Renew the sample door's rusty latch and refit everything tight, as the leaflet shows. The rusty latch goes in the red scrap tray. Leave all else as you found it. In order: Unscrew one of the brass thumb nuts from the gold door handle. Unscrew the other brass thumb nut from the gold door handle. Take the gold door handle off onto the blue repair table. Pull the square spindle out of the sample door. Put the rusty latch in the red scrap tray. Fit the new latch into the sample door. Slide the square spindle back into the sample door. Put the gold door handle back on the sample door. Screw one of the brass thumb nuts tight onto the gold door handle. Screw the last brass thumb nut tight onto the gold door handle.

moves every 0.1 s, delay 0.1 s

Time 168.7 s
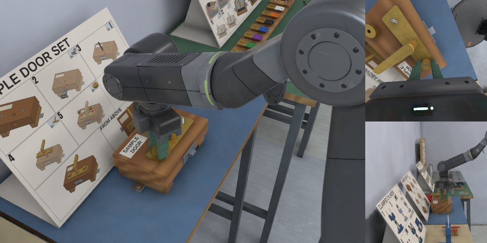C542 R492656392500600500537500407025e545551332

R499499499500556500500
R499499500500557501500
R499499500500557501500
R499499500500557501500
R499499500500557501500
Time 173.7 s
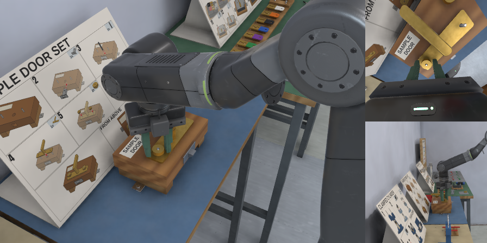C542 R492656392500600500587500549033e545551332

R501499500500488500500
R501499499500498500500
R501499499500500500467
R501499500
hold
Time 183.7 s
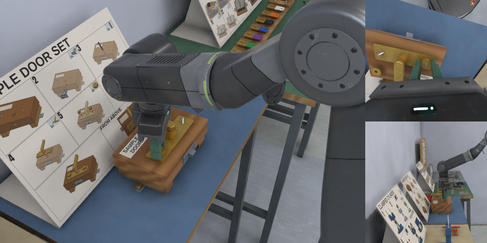C542 R492656392500600500464500407024e545551332

R500498500500556501500
R500498500500555500500
R500498500500555500500
R500498500501555500500
R500498500501554500500
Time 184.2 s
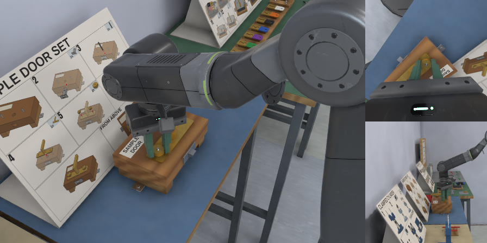C542 R492656392500600499402500481024e545551332

R500498500500554500500
R500498500500554500500
R500498500500547500500
R500498500500540500500
R500498500500538501500
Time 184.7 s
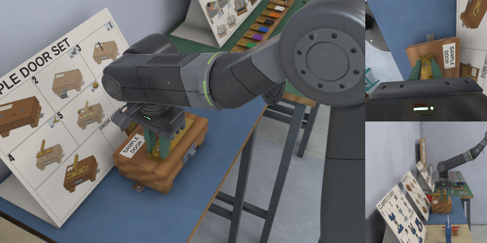C542 R492656392500600500425501567025e545551332

R500498500501537501500
R500499500501536500500
R500499500500536500500
R501499500500537500500
R502499500500536500500
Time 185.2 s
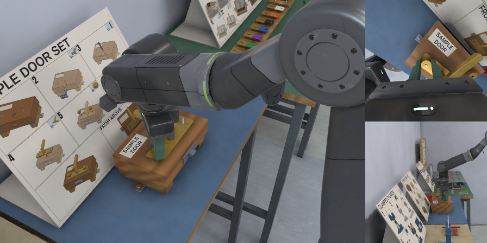C542 R492656392500600500482500598025e545551332

R501499500500536500500
R501499500500534500500
R501499499500522500500
hold
R501499499500502500500
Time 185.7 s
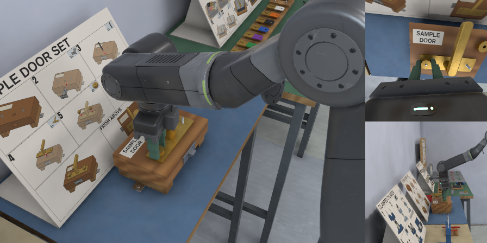C542 R492656392500600500532500595025e545551332

hold
R501499499500501500513
hold
hold
hold
hold
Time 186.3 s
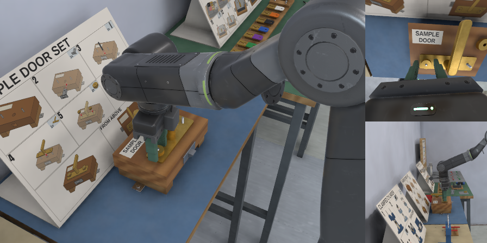C542 R492656392500600500534500594038e545551332

hold
R501490500500493501500
R501479500500486501500
R502470501500479500500
R501469503500472500500
R502475508500465500500
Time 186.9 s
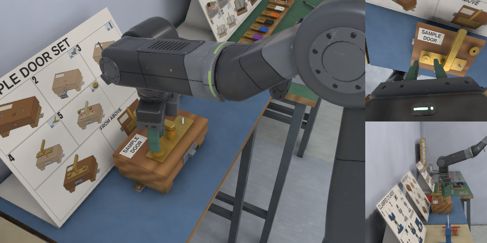C542 R492645393500600500504500600038e549549329

R502485514500460500500
R502494519500458500500
R502498521501457500500
R503499521501457500500
R503499520500457500500
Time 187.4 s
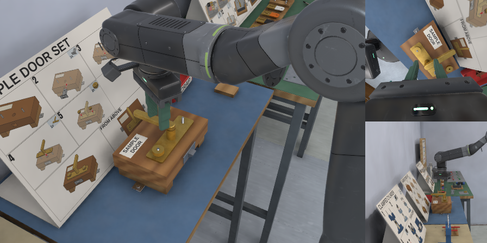C542 R493641403500600500433500574038e547551334

R503500521500457500500
R503500521500457500500
R503500521500457500500
R503499520501457500503
R503499520501457500500
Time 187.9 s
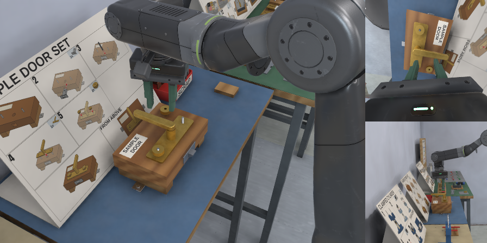C542 R494641414500600500400500504038e544554341

R502499520500456500500
R502500520500456500500
R503501519501457500500
R503503515501457500500
R502505511500457500500
